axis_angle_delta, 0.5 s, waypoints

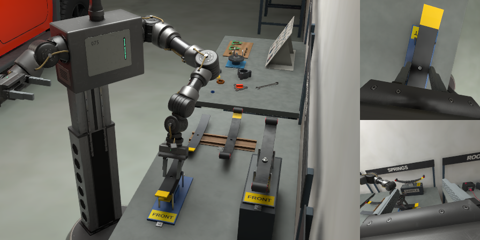R 436 -428 574, 75 66 -7, 66 -75 6, 110. L 565 -2 121, 20 -28 -94, -81 -59 0, 46. Camera 1709 -862 1169, -69 54 -49, 62 78 0

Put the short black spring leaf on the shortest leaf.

right position: -0.1 -0.1 0.0; rotation: 0.15 -0.62 -0.77 0.1
left position: -0.1 0.0 -0.4; rotation: -0.52 -0.83 0.20 0.1; gripper: 3.5
